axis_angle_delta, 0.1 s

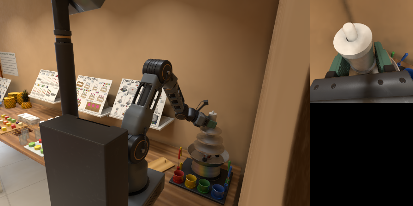R 545 -224 335, 47 -81 -35, -87 -50 0, 50. Base. Camera -481 -359 727, 86 42 -28, 44 -90 4

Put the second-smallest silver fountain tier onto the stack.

position: 0.0 0.0 -0.2; gripper: 4.0
base: 0.0 0.0 0.0
